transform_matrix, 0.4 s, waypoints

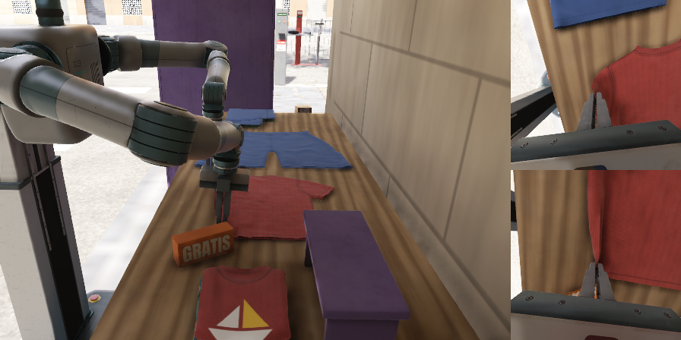R 506 -128 32, -8 -1 -100, 100 1 -8, 5. L 431 181 79, -8 -1 -100, 100 1 -8, 5. Base. Camera 631 -1077 593, -3 92 -38, 100 4 1
right matrix: -0.015 0.996 -0.084 0.506 1.000 0.015 -0.008 -0.128 -0.006 -0.084 -0.996 0.032; gripper: 0.005
left matrix: -0.014 0.996 -0.084 0.431 1.000 0.014 -0.006 0.181 -0.005 -0.084 -0.996 0.079; gripper: 0.005
base: 0.000 0.000 0.000

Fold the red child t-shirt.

right matrix: -0.015 0.975 -0.223 0.525 1.000 0.013 -0.010 -0.128 -0.007 -0.224 -0.975 0.041; gripper: 0.007
left matrix: -0.014 0.976 -0.217 0.496 1.000 0.014 -0.002 0.181 0.002 -0.217 -0.976 0.114; gripper: 0.006
